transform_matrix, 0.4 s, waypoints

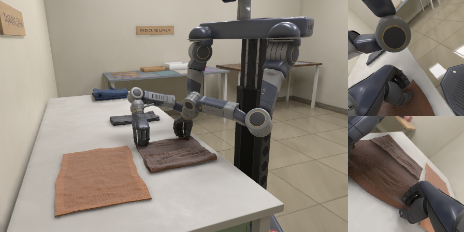R 427 -270 817, 5 -2 -100, 43 90 1, 18, tips 15 28 124, 21 61 125, 4 61 125, -13 63 122, -28 65 109. L 237 -172 817, 0 0 -100, 43 90 0, 18, tips 14 -30 125, 21 -64 125, 4 -62 126, -13 -63 121, -28 -64 109. Base. Camera 1176 675 1301, -68 -67 -28, -70 72 -3
right matrix: -0.902 0.428 0.053 0.427 0.427 0.904 -0.018 -0.270 -0.056 0.006 -0.998 0.817; gripper: 0.018; thumb: 0.015 0.028 0.124; index: 0.021 0.061 0.125; middle: 0.004 0.061 0.125; ring: -0.013 0.063 0.122; little: -0.028 0.065 0.109
left matrix: -0.905 0.425 0.004 0.237 0.425 0.905 -0.002 -0.172 -0.004 0.000 -1.000 0.817; gripper: 0.018; thumb: 0.014 -0.030 0.125; index: 0.021 -0.064 0.125; middle: 0.004 -0.062 0.126; ring: -0.013 -0.063 0.121; little: -0.028 -0.064 0.109
base: 0.000 0.000 0.000

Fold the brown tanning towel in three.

right matrix: -0.907 0.418 0.047 0.430 0.418 0.908 -0.019 -0.264 -0.050 0.003 -0.999 0.814; gripper: 0.004; thumb: 0.015 0.035 0.124; index: 0.021 0.052 0.126; middle: 0.004 0.053 0.125; ring: -0.013 0.055 0.122; little: -0.028 0.055 0.110
left matrix: -0.904 0.427 0.003 0.240 0.427 0.904 0.006 -0.166 -0.001 0.007 -1.000 0.814; gripper: 0.004; thumb: 0.015 -0.037 0.124; index: 0.021 -0.058 0.125; middle: 0.004 -0.053 0.126; ring: -0.013 -0.054 0.122; little: -0.028 -0.056 0.109
